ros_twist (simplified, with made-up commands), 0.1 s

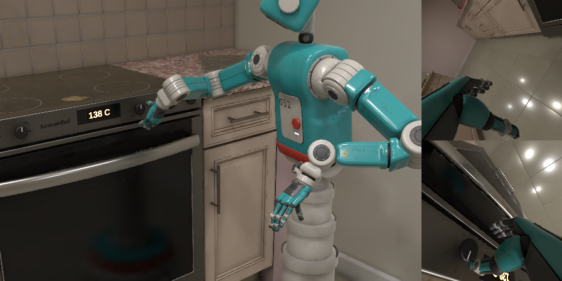R 318 -382 890, 19 -97 -12, 22 16 -96, 51, tips 10 1 82, 13 61 83, 2 61 83, -8 61 81, -18 62 71. L 253 214 776, 0 0 -100, -100 0 0, 63, tips 10 8 81, 14 -69 82, 3 -70 83, -8 -70 80, -19 -69 68. Camera 939 1090 1314, -47 -83 -30, -87 50 -1

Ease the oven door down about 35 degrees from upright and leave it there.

right_twist: {linear: {x: 0.008, y: 0.058, z: -0.041}, angular: {x: 0.69, y: 0.34, z: 0.12}}
right_gripper: {position: 0.051}
right_thumb: {thumb_x: 0.000, thumb_y: 0.000, thumb_z: 0.000}
right_index: {index_x: 0.000, index_y: 0.000, index_z: 0.000}
right_middle: {middle_x: 0.000, middle_y: 0.000, middle_z: 0.000}
right_ring: {ring_x: 0.000, ring_y: 0.000, ring_z: 0.000}
right_little: {little_x: 0.000, little_y: 0.000, little_z: 0.000}
left_twist: {linear: {x: 0.000, y: 0.000, z: 0.000}, angular: {x: 0.00, y: 0.00, z: 0.00}}
left_gripper: {position: 0.063}
left_thumb: {thumb_x: 0.000, thumb_y: 0.000, thumb_z: 0.000}
left_index: {index_x: 0.000, index_y: 0.000, index_z: 0.000}
left_middle: {middle_x: 0.000, middle_y: 0.000, middle_z: 0.000}
left_ring: {ring_x: 0.000, ring_y: 0.000, ring_z: 0.000}
left_little: {little_x: 0.000, little_y: 0.000, little_z: 0.000}
